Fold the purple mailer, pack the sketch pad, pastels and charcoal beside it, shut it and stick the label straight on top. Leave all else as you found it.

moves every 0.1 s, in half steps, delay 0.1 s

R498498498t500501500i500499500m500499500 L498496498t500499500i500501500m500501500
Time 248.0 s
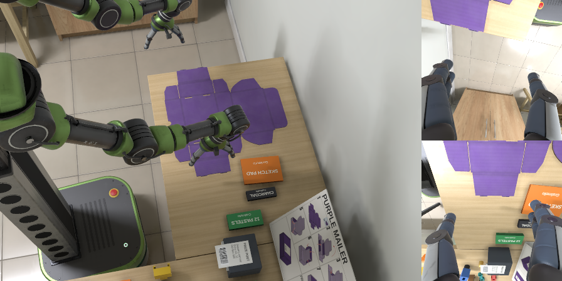C561 R512879444500600500595500530126t500425646i512574647m488574647e456793411 L463883575500600500405500470126t500575645i512426647m488426647e419790530

R502492500506506492500t500509500i500491500m500491500 L510484490500492494500t500491500i500509500m500509500
R506482500515514481500t500512500i500488500m500488500 L529464477503482482500t500488500i500512500m500512500
R510472502521524471500t500511500i500489500m500489500 L541450467507476470500t500489500i500511500m500511500
R514464503525530467500t500510499i500490499m500490499 L539448465514476458500t500489500i500511500m500511500
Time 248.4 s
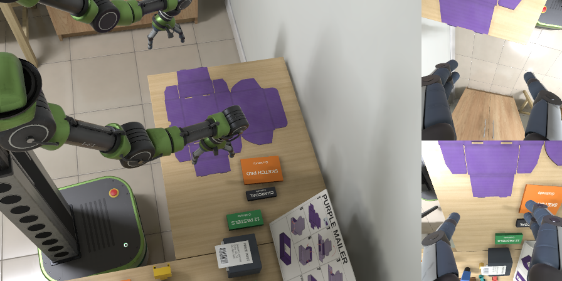C561 R513878444505600504596494526112t500435646i512564647m488564647e453795410 L466880574505600501406505465113t500566646i512436647m488436647e417792528

R520454507527536473500t500511500i500490500m500490500 L539446463514472452500t500489500i500511500m500511500
R530444511527542485500t500509501i500494501m500494501 L545442462510466452500t500489500i500511500m500511500
R539434515526546495500t500502500i500498500m500498500 L555436460502456456500t500489500i500510500m500510500
R545428518526548505500t500507500i500495500m500495500 L563434460491452462500t500496500i500503500m500503500
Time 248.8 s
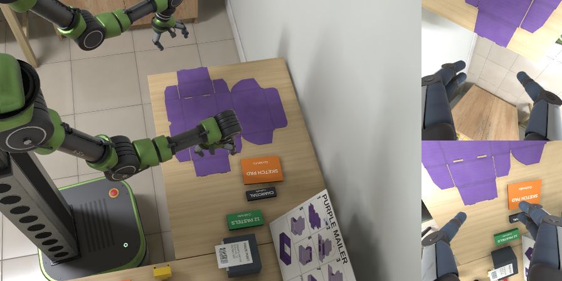C561 R516871446521597515598478504091t500446646i512554647m488554647e444802403 L473871568528595510418529452087t500553646i512448647m488448647e406802518

R547424520526548509500t500520499i500484500m500484500 L565432460483448467500t500484499i500512500m500512500
R549420520526548513500t500504500i500497500m500497500 L563430460477448471500t500497500i500502500m500502500
R551414522523546517500t500494499i500503499m500503499 L564430458471448475500t500484498i500513499m500513499
R555406522523546523500 L564428456465450479500t500505500i500498500m500498500
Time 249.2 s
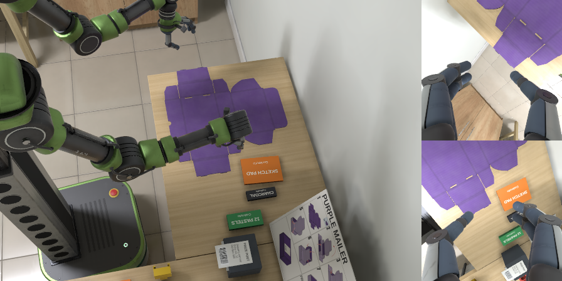C561 R524859449521595522596485475072t500456646i512546647m488546647e447801402 L484860562542590513441537428069t500542646i512456647m488456647e403804515

R557400524521544525500 L568424456459452484500
R561400524521544523500t500498500i500502500m500502500 L574420457454454490500i500494500m500494500
R559402526521546517500 L580414453452458498500
R555408524522548511500 L588408449450462504500
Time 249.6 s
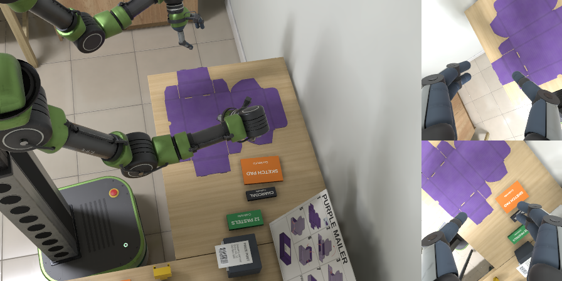C561 R533845453516595528589499454087t500447645i512552646m488552646e457795402 L494850556546588507463526411073t500546646i512455647m488455647e406802516

R549412522522550505500 L592402445450468510500
R547414522522550501500 L594398443453474514500
R545414522522552499500 L594396441460472511500
R547416522522552499500 L594396441468462501500
